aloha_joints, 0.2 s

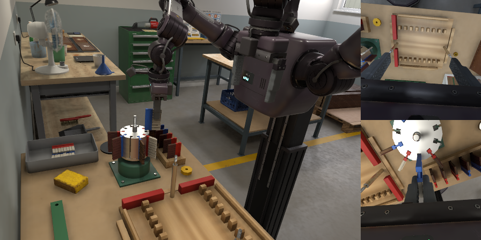R joints 123 21 -116 100 -71 27 5, 473 -74 229, 0 0 -100, -30 -95 0, 7. L joints -3 146 35 115 -78 60 143, 375 239 423, 0 0 -100, 0 100 0, 110. Torso joints 779. Base. Camera 812 688 609, -45 -79 -43, -89 46 9
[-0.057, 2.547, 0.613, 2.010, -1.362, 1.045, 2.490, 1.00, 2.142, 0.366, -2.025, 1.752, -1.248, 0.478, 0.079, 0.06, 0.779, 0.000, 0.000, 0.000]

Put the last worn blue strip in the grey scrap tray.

[-0.055, 2.547, 0.615, 2.012, -1.363, 1.046, 2.492, 1.00, 2.175, 0.452, -2.031, 1.773, -1.274, 0.445, 0.131, 0.00, 0.779, 0.000, 0.000, 0.000]
